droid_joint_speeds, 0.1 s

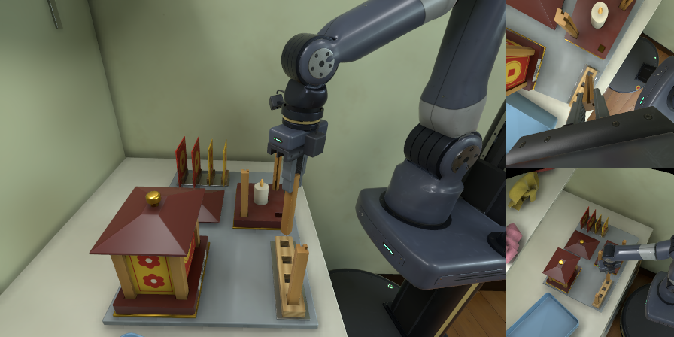R joints -8 15 101 0 64 63, 413 48 204, 0 0 -100, -82 -57 0, 17. Torso joints 469. Base. Camera 563 449 477, -15 -85 -50, -99 15 4

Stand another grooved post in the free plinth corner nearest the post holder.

[0.46, -0.07, 0.15, 0.09, -0.12, -1.85, 1.00, 0.000, 0.000, 0.000, 0.00]
